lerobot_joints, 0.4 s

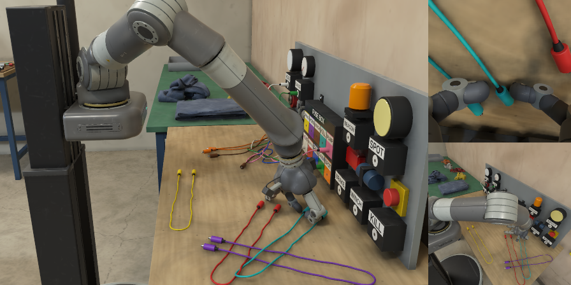R joints 64 63 46 104 -63 31 -112, 602 -206 5, 28 18 -94, -41 91 5, 22, tips 0 -24 156, 30 123 158, 0 22 160, -30 125 157. Torso joints 797. Base. Camera 294 -1254 573, 6 95 -32, 100 -7 -1
{"j1.pos": 64.3, "j2.pos": 62.9, "j3.pos": 45.8, "j4.pos": 103.8, "j5.pos": -62.5, "j6.pos": 30.6, "j7.pos": -112.3, "grip.pos": 15, "thumb_x.pos": 0.0, "thumb_y.pos": -23.8, "thumb_z.pos": 156.5, "index_x.pos": 30.3, "index_y.pos": 123.2, "index_z.pos": 158.3, "middle_x.pos": 0.0, "middle_y.pos": 21.8, "middle_z.pos": 159.9, "ring_x.pos": -30.3, "ring_y.pos": 124.5, "ring_z.pos": 157.0, "t1.pos": 796.6, "forward.pos": 0.0, "left.pos": 0.0, "turn_left.pos": 0.0}

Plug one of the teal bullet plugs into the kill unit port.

{"j1.pos": 64.1, "j2.pos": 63.0, "j3.pos": 45.6, "j4.pos": 103.9, "j5.pos": -62.6, "j6.pos": 30.3, "j7.pos": -112.0, "grip.pos": 12, "thumb_x.pos": 0.0, "thumb_y.pos": -21.1, "thumb_z.pos": 158.5, "index_x.pos": 30.3, "index_y.pos": 125.5, "index_z.pos": 156.2, "middle_x.pos": 0.0, "middle_y.pos": 17.8, "middle_z.pos": 159.9, "ring_x.pos": -30.3, "ring_y.pos": 124.4, "ring_z.pos": 157.1, "t1.pos": 796.2, "forward.pos": 0.0, "left.pos": 0.0, "turn_left.pos": 0.0}
